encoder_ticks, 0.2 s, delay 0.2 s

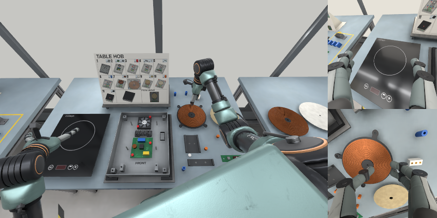R joints 27 25 88 24 -114 45, 535 -390 957, 1 0 -100, 69 -72 1, 35, tips 0 -27 145, 12 25 146, -12 25 146. L joints -6 15 139 0 -80 91, 510 293 1066, 80 13 -59, -2 -97 -24, 126, tips 0 75 145, 12 -74 147, -12 -74 147. Torso joints 782. Base. Head -22 52. Camera 126 -30 1536, 57 -23 -79, -37 -93 0
2357,2328,3045,2323,752,2561,35,0,-27,145,12,25,146,-12,25,146,1981,2214,3627,2048,1138,3079,126,0,75,145,12,-74,147,-12,-74,147,782,0,0,2048,1798,2640

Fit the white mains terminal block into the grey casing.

2352,2326,3060,2321,744,2567,35,0,-27,145,12,25,147,-12,26,146,1973,2239,3633,2061,1143,3102,126,0,75,145,12,-74,147,-12,-74,147,782,38,-39,1973,1798,2640
